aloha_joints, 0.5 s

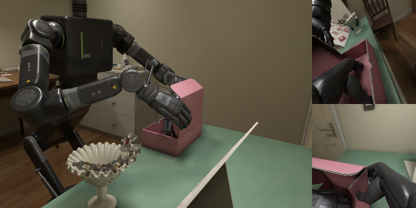R joints 44 34 -43 99 50 -56 59, 551 -78 921, 2 65 -76, 100 -3 -1, 44, tips 14 15 125, 21 74 126, 4 75 125, -13 75 121, -28 77 109. L joints 49 28 -62 90 69 -58 -28, 466 27 796, 2 -2 -100, -27 96 -3, 96, tips 15 10 123, 21 -104 125, 4 -104 126, -12 -104 122, -28 -103 103. Torso joints 297. Base. Camera 883 -808 1209, -48 83 -29, 86 51 3
[0.859, 0.487, -1.077, 1.564, 1.204, -1.014, -0.484, 1.00, 0.015, 0.010, 0.123, 0.021, -0.104, 0.125, 0.004, -0.104, 0.126, -0.012, -0.104, 0.122, -0.028, -0.103, 0.103, 0.774, 0.600, -0.746, 1.732, 0.869, -0.973, 1.032, 0.46, 0.014, 0.015, 0.125, 0.021, 0.074, 0.126, 0.004, 0.075, 0.125, -0.013, 0.075, 0.121, -0.028, 0.077, 0.109, 0.297, 0.000, 0.000, 0.000]

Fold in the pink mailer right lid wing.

[0.861, 0.474, -1.092, 1.541, 1.191, -1.028, -0.474, 1.00, 0.016, 0.006, 0.124, 0.021, -0.104, 0.125, 0.001, -0.111, 0.125, -0.012, -0.104, 0.122, -0.028, -0.102, 0.103, 0.776, 0.591, -0.748, 1.730, 0.857, -0.976, 1.043, 0.40, 0.016, 0.016, 0.124, 0.021, 0.069, 0.126, 0.004, 0.070, 0.125, -0.013, 0.070, 0.122, -0.028, 0.072, 0.109, 0.297, 0.000, 0.000, 0.000]
